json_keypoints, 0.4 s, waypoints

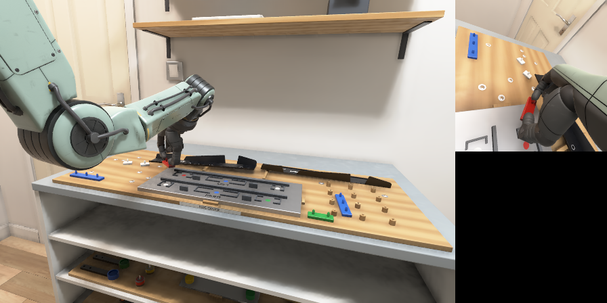R 589 204 55, -4 6 -100, 33 94 4, 18, tips 23 30 129, 23 81 131, 8 54 76, -13 51 68. Base. Camera 70 -389 312, 79 56 -27, 58 -81 3
{"arm": {"points": [593.1, 196.8, 175.2, 582.3, 185.9, 54.6, 594.9, 221.9, 56.3], "thumb": [22.7, 30.2, 128.9], "index": [23.3, 81.1, 130.6], "middle": [7.9, 53.8, 76.4], "ring": [-13.4, 51.4, 68.3]}, "base": [0.0, 0.0, 0.000]}

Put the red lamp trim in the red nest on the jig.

{"arm": {"points": [600.8, 173.0, 175.2, 594.6, 166.4, 55.0, 595.6, 189.1, 55.9], "thumb": [22.7, 35.2, 127.0], "index": [24.1, 75.1, 128.5], "middle": [7.9, 54.0, 76.0], "ring": [-13.4, 51.9, 67.4]}}
